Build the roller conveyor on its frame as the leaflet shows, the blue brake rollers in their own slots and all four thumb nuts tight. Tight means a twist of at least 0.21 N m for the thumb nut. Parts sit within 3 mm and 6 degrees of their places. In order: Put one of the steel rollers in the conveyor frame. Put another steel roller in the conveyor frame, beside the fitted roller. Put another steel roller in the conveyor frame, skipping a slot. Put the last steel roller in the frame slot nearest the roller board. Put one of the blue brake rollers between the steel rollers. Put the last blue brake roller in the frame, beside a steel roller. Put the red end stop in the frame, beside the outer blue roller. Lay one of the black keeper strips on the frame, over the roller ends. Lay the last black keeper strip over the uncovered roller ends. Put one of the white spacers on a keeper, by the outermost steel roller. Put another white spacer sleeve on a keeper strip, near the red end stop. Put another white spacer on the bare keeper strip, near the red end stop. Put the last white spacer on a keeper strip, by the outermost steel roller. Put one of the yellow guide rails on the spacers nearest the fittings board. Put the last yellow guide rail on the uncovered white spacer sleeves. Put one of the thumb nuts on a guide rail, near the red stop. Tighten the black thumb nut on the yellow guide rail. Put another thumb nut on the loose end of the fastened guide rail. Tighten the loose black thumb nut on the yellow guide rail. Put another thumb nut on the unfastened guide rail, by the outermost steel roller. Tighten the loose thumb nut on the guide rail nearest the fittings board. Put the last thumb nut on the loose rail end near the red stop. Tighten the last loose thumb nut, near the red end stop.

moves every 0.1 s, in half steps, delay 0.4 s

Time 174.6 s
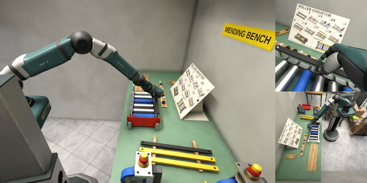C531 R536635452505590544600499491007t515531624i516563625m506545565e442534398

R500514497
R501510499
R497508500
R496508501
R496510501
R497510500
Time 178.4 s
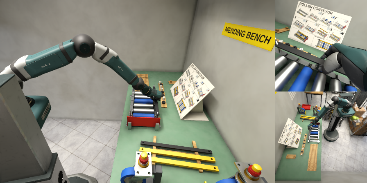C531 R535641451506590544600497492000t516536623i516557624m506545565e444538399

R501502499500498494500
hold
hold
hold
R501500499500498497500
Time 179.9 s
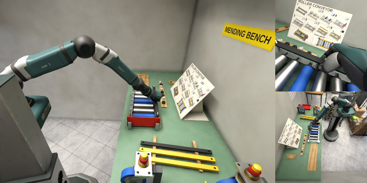C531 R535643451504590544600500491000t516538623i516557625m506545565e444539399

hold
hold
hold
R500510500
R501524501
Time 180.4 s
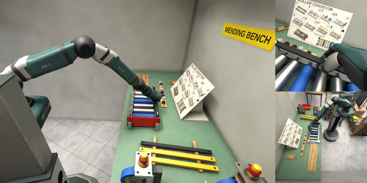C531 R535643451504590544600500491000t516538623i516557625m506545565e444539399

R500534500i500497499
R500536500
R499534499
R496538498498500504500t501504499i499500500
R494540500t500504499
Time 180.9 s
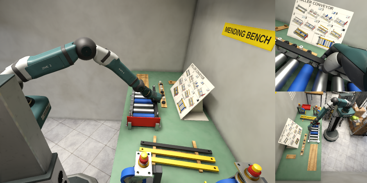C531 R535646452505590544600499491000t516538623i517556625m506545565e445541400

hold
hold
Rt500502499i500500501
Rt501500500i500499500
Rt500498500i500502500
Rt499496500i499505500
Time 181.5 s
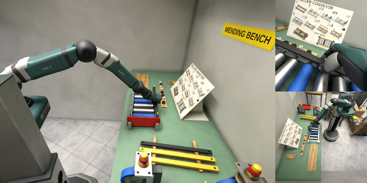C531 R536647452506589545600497491000t516537624i517553623m506545565e446544400

Rt499492501i498510502m500500502
Rt499489502i498514503
Rt499487502i497517504m500498505
Rt498485502i496520504m500498505
Rt498489502i496522505m500500503
Rt499500500i495525505m500500503
Rt500504500i495527505m500500503
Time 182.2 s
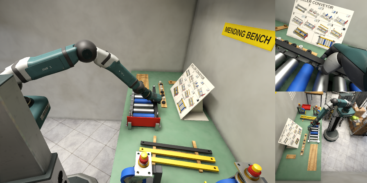C531 R536648452506589545600498491000t517536622i517554622m506545566e446544400

Ri494529505m500500504
R499536499i494531505m500501504
R500536497i494533505m499501504
Rt500501500i494534504
R502534496i494534503
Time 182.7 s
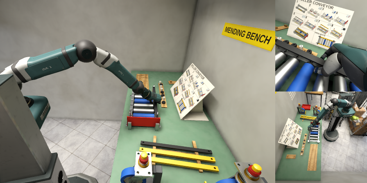C531 R535648452506589545600497491011t515524624i517557621m506543572e446544400

R500526492i494535503m500501501
R499486490500502500500i501490500m500500499
R490470484500502500500i503477500
R495466486t496506500i503504499m500500498
R499468487t497504500i502507499
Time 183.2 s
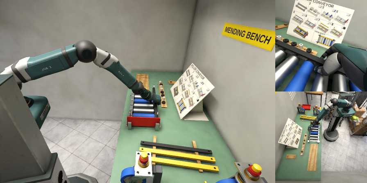C531 R535651451505590544600499491023t518526625i513584627m506544576e446545400

R501464499i501496499
R504460518500498500500t499503500i501500499
R507460545500494500500t500504500i500497500
R512464571500490500500i500495500
R511472589500488500500t500504500i500495500
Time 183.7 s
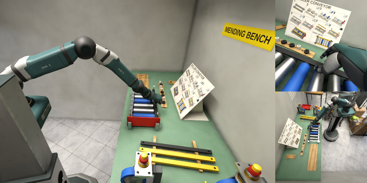C531 R535645448505590544599499490020t516530625i515585626m506544574e445539398

R503486599500488500500t500504500i500494500
R498502596501488501500t500504500i500494500
R498520579501490499500t500504500i500494500
R499530557501494499500t499504500i499493500
R499532531t499505500i499493500
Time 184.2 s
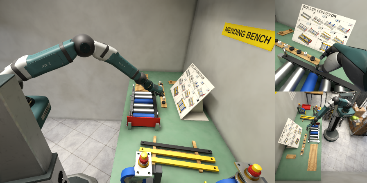C531 R537635461503590544600499496010t516535625i515577626m506544574e443539402

R500526514500498500500i500493500
R500514503i501492499
Ri501492499
Ri500494500
Ri500495500
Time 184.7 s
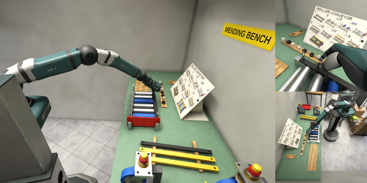C531 R536640478499590544600500503000t515541625i515568626m506544574e443552410

Ri500495500
Ri501494500
Ri501494500
Rt501505498i501495498
Rt501505498i501496498m500500497
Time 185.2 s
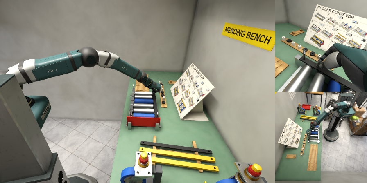C531 R536641479499590544600499504000t515543625i516558626m506544574e443553410

R500506500i501496498
R499512501501500499500m500500497
R500512500m500500497
R500506500i500495499
R501502499i500496499
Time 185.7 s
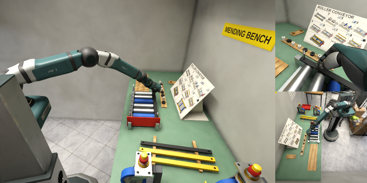C531 R536641479499590544600499504000t515543625i517554626m506544573e443553410

R499502499
hold
R497502500
R499502501
R500502503t500504498
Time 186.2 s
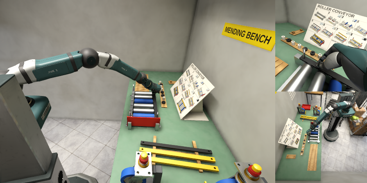C531 R536644479499590544600499504000t515543624i516554626m506544569e443555410

R501502501t500503498
Ri501497499
hold
hold
R500502500
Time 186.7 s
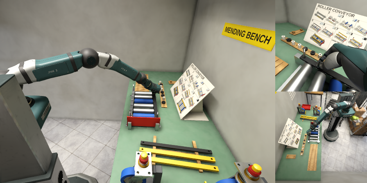C531 R536644479499590545600499504000t515543624i516554626m506544569e443555410

R500508500
R499516499
R499524499t501505498i501496498
R500534500t500506498i501494498m501500498
R500538500m501500497
R497540500
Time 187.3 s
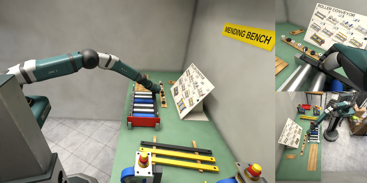C531 R536645479500589545600499504000t515542624i517554626m506544569e443556410

R497536500m500501498
R499532501t498506499i500494498
R499530501t498505499
Rt498507499m500500499
hold
hold
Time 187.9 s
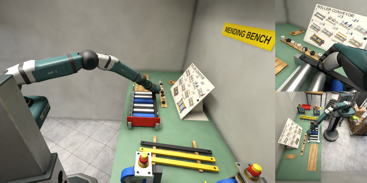C531 R537645479501589546600497503000t517543623i517553625m507544566e443557410

R497520494
R497508489497502503500
R499492476500504503500t498500499i500498499m500500502
R502476462501506501500t498489500i499507500m500501504
R514464440503510500500t499483500i499514500m500499505
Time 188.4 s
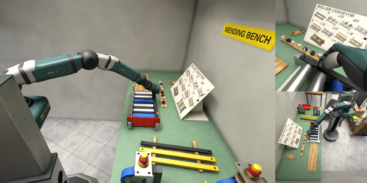C531 R536645479501589545600498503000t517544624i517554626m507545565e443557410

R522468418503514500500t499484500m500499504
R529478403503518500500m499501503
R534486396503518500500m499500502
R534490393503518500500m500500502
R530492392503518500500
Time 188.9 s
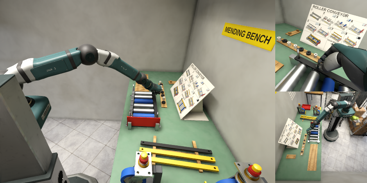C531 R537641471502589546600499499002t515535624i516560626m507545568e443548407

R528494390503520500500m500500502
R527496389503520500500
R525500387503520500500
R521504389503520500500m500499501
R518510389503520500500
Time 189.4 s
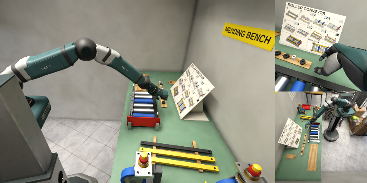C531 R545637448509588547599499484016t515526624i515569626m506544572e446540396

R515514391501518499500
R511518401501516499500
R506520414501516499500
R503518436501512499500
R501514458501508499500
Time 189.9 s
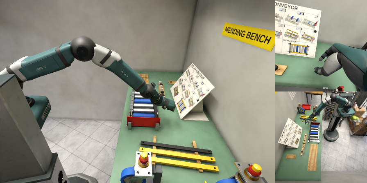C531 R552637420517586548594499467016t515525624i515569626m506544574e449537384

R501506477500504500500
hold
hold
hold
B501500499
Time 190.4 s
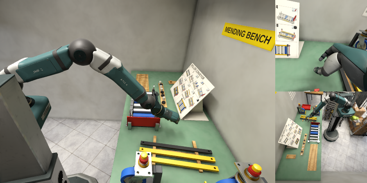C531 R554641398525585547589499454016t515525624i515569626m506543574e451538376

B505500496
B511500490
B517500485
B522500480
R500500500 B528499475
B533499469
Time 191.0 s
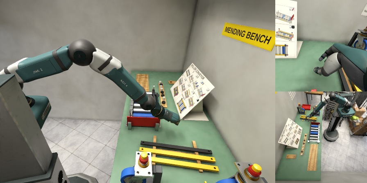C531 R554641397525585546589499454016t515525624i515569626m506543574e451538376

R500500500 B539499466
B543499464
B549498458
R500500500 B553498453
B557497450
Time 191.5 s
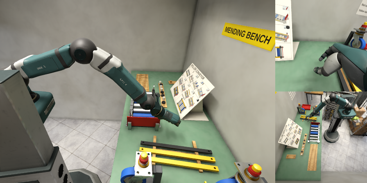C531 R555641395528585544585499447016t515525624i515569626m506543574e450538382

B561497448
B564497445
B567496443
R500500500 B570496439
B573496438
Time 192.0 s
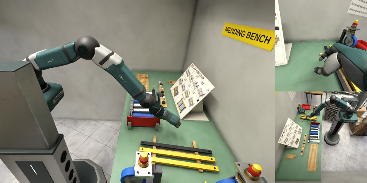C531 R556641392535585539576499434016t515525624i515569626m506543574e450538395

B575495437
B576495434
R500502497 B577495434
B577495434
B578495433
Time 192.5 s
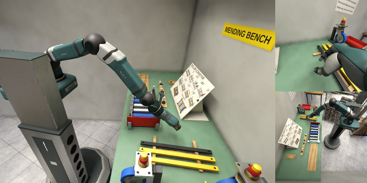C531 R556641388542585531560499420016t515525624i515569626m506543574e453538413

B578495434
B577495435
B575495435
B574495437
B572495438
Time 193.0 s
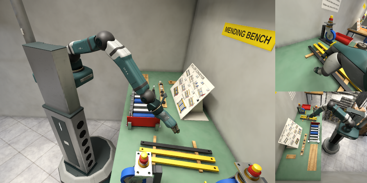C531 R555641382549585520539499408016t515525624i515569626m506543574e462538432

B570495441
B568496444
B565496447
B561496449
B556497452
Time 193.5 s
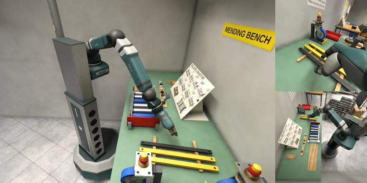C531 R553641378552585508516499401016t515525624i515569626m506543574e474538448

R499500499 B552497457
B548497460
B543498465
R500500500 B538498472
R500500500 B533498475
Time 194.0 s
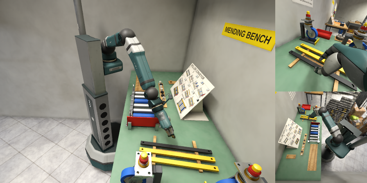C531 R551641375552585497496499400016t515525624i515569626m506543574e487538460

B528499479
B522499487
R501500501 B516499491
B510499493
B505499497
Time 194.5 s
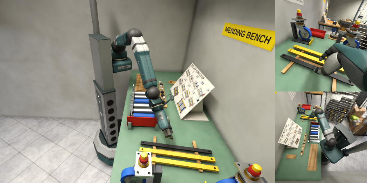C531 R548641372551585490482499402016t515525624i515569626m506543574e497538465

hold
hold
hold
R493514490 B500500500
R486528480500502500500
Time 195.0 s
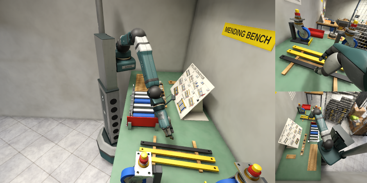C531 R550641373551585488479499402016t515525624i515569626m506543574e501538467

R489532480500502500500
R495524486
R497512494
R497504497
hold
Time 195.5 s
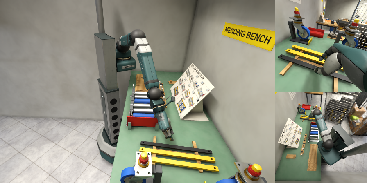C531 R549644371551585488478499402016t515525624i515569626m506543574e501541466

R500500500500500500500
hold
hold
hold
R511522497
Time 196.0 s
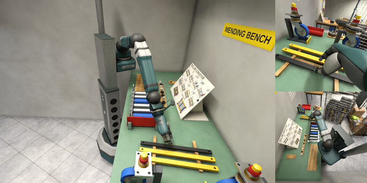C531 R548648369551585488478499403016t515525624i515569626m506543574e501545465

R521542493500498500500
R526548492500496500500
R521538493
R517528498
R513522499500498500500t500505500i500493499
R510514499
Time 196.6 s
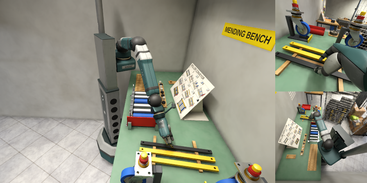C531 R551653369551585488479499402016t515525624i515569626m506543574e502549464

R504506499i500494500
R500502500t500504500i500496500
Rt500504500i500501500
Rt500502499i500497499
Rt501505498i501492498m500500498
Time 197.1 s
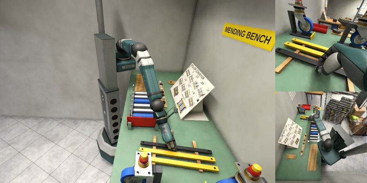C531 R555659368551585489480499402009t515529624i515563625m506543574e504558463

Rt501509497i502488497m500500497
Ri502490497m500500497
R500498500m500500497
R500488500t501508498i501492498m500500497
R501474501t500507498i500493498m500500497
R500452506i500494498m500500497
R498438516t501506499m500500497
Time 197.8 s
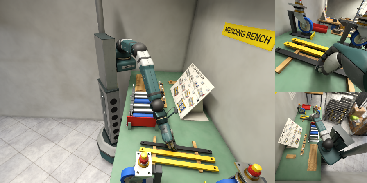C531 R555659368551585489480499402007t515531624i516561625m506543571e504558463

R493432539501498501500m500500497
R489434563t501506499
R485436577501496501500i501495499m500501498
R485438583501496501500m500501499
R484438584504496502500
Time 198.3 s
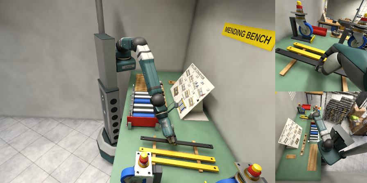C531 R554649370551585489481499402007t515530624i515561625m506544566e504550465

R481438584
R481442587504496502500
R479446589
R479454591
R477460591503496500500
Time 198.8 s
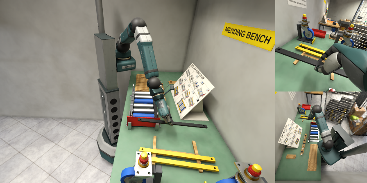C531 R550633390550586492483500401008t515530624i516562626m507545564e501525474

R478468584
R483474572
R489484552503498500500
R495490535
R498494518
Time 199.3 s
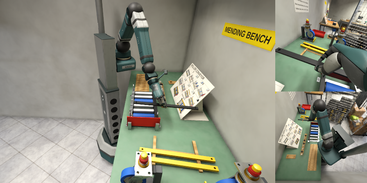C531 R543620413550586494486501401008t515531624i516562626m507545564e496506489

hold
hold
hold
B499500501
B495500505
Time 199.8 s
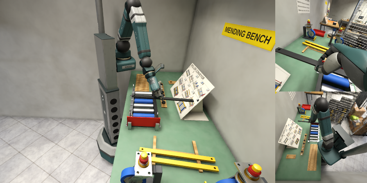C531 R541617423550586495487502401008t515531624i516562626m507545564e493499497

B489500511
R497500500 B482500516
B476500521
B470499526
B465499531
R501500501 B460499536
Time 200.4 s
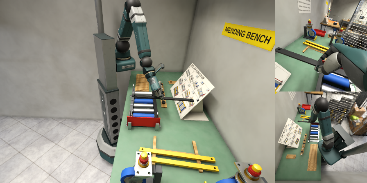C531 R541617423550587496488502401008t515531624i516562626m507545564e492499497

B455499540
B449498547
B445498552
B441497556
B437497560
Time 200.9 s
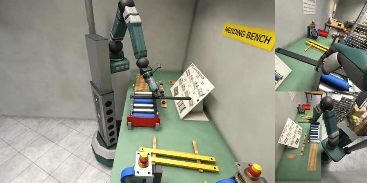C531 R538617424550586501498502400008t515531624i516562626m507545564e482499492

B434496563
R500498500500498500500 B431496565
B428495567
B425495569
B424495570
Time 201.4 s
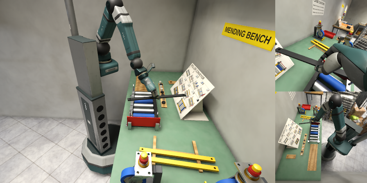C531 R534617425549586510515503401008t515531624i516562626m507545564e465499482

B424495570
R503500500500500500500 B423495572
B423494572
B423494572
B424494570
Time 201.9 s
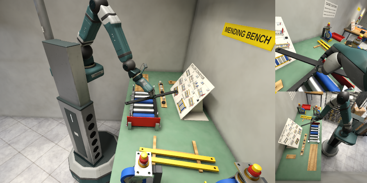C531 R528617426545587521539502408008t515531624i516562626m507545564e447499463

B425495567
B427495566
B430495565
B433495563
B436496559
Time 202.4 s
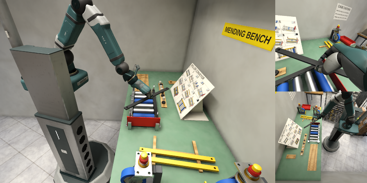C531 R521617424538587533562502422008t515531624i516562626m507545564e433499439

B439496555
R500500500 B443496551
B447497546
B452498540
B457498536
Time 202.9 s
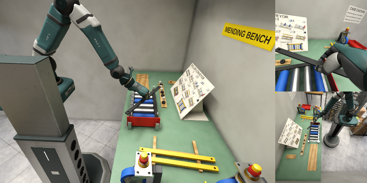C531 R515617421528587541581502441008t515531624i516562626m507545564e427499416

R500500500 B463498532
B468499526
B474499519
B480499514
R500500500 B486499510
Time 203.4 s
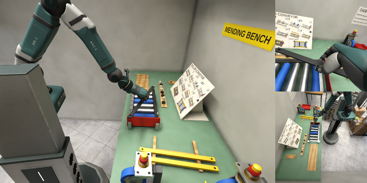C531 R512617418520587546590502456008t515531624i516562626m507545564e426499397

B492499505
hold
hold
hold
hold
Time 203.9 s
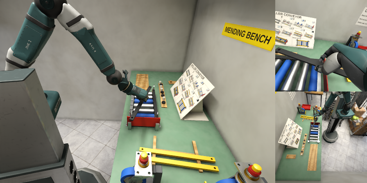C531 R511617416517587547593502463008t515531624i516562626m507545564e427499388

hold
hold
hold
hold
hold
